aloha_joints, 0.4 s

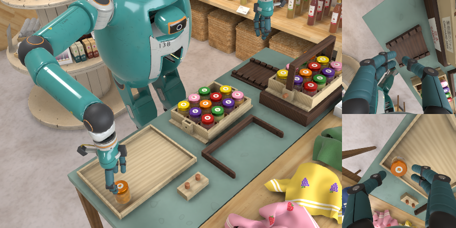R joints 74 86 -72 75 101 -78 -129, 477 -519 903, -2 2 -100, -70 71 3, 54, tips 0 -37 145, 12 35 147, -12 35 147. L joints 79 93 -65 132 -82 82 28, 341 296 961, -1 0 -100, 87 -50 -1, 12, tips 0 15 146, 12 -14 147, -12 -14 146. Torso joints 468. Base. Camera 1131 -807 1711, -60 46 -65, 66 74 -8
[1.380, 1.616, -1.130, 2.300, -1.440, 1.435, 0.496, 0.09, 0.000, 0.015, 0.146, 0.012, -0.014, 0.147, -0.012, -0.014, 0.146, 1.287, 1.497, -1.263, 1.313, 1.764, -1.365, -2.256, 0.43, 0.000, -0.037, 0.145, 0.012, 0.035, 0.147, -0.012, 0.035, 0.147, 0.468, 0.000, 0.000, 0.000]

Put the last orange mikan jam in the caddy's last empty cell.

[1.381, 1.616, -1.130, 2.300, -1.440, 1.436, 0.496, 0.09, 0.000, 0.015, 0.146, 0.012, -0.013, 0.147, -0.012, -0.013, 0.146, 1.275, 1.486, -1.264, 1.308, 1.760, -1.351, -2.254, 0.43, 0.000, -0.037, 0.145, 0.012, 0.036, 0.147, -0.012, 0.035, 0.147, 0.468, 0.000, 0.000, 0.000]
